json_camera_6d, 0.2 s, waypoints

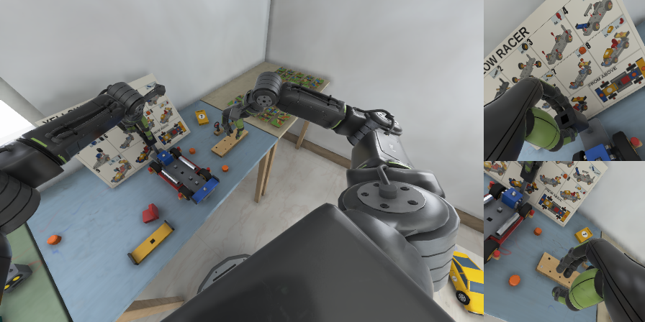R -30 -100 590, -2 62 78, -76 -51 39, 21, tips 15 29 125, 24 65 125, 7 65 125, -9 40 66, -21 39 60. L -361 -100 613, 2 59 81, 80 48 -37, 24, tips 16 -27 125, 24 -65 126, 6 -66 125, -10 -43 56, -22 -42 51. Base. Camera 585, 0 -62 -78
{"right": {"position": [-0.030, -0.100, 0.590], "rotation": [-0.644, 0.593, -0.483, -0.764, -0.513, 0.391], "gripper": 0.021, "thumb": [0.015, 0.029, 0.125], "index": [0.024, 0.065, 0.125], "middle": [0.007, 0.065, 0.125], "ring": [-0.009, 0.040, 0.066], "little": [-0.021, 0.039, 0.060]}, "left": {"position": [-0.361, -0.100, 0.613], "rotation": [0.605, -0.650, 0.460, 0.796, 0.483, -0.366], "gripper": 0.024, "thumb": [0.016, -0.027, 0.125], "index": [0.024, -0.065, 0.126], "middle": [0.006, -0.066, 0.125], "ring": [-0.010, -0.043, 0.056], "little": [-0.022, -0.042, 0.051]}, "base": [0.000, 0.000, 0.000]}

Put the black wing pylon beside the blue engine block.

{"right": {"position": [-0.030, -0.100, 0.590], "rotation": [-0.644, 0.593, -0.482, -0.765, -0.513, 0.390], "gripper": 0.021, "thumb": [0.015, 0.029, 0.124], "index": [0.024, 0.064, 0.125], "middle": [0.007, 0.065, 0.125], "ring": [-0.010, 0.040, 0.066], "little": [-0.021, 0.039, 0.059]}, "left": {"position": [-0.361, -0.094, 0.620], "rotation": [0.605, -0.650, 0.460, 0.796, 0.482, -0.365], "gripper": 0.009, "thumb": [0.017, -0.034, 0.124], "index": [0.023, -0.060, 0.125], "middle": [0.006, -0.064, 0.125], "ring": [-0.010, -0.043, 0.057], "little": [-0.021, -0.041, 0.052]}, "base": [0.000, 0.000, 0.000]}
